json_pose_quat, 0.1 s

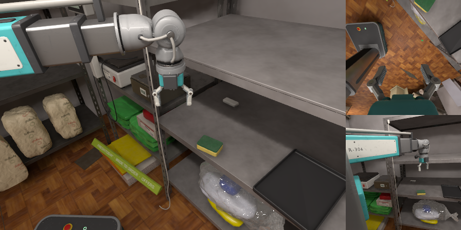R 174 -586 348, 0 0 -100, 0 -100 0, 70. Camera -289 -634 665, 79 9 -60, 6 -100 -7
{"arm": {"position": [0.174, -0.586, 0.348], "rotation": [0.000, -1.000, 0.000, 0.000], "gripper": 0.070}}

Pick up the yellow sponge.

{}
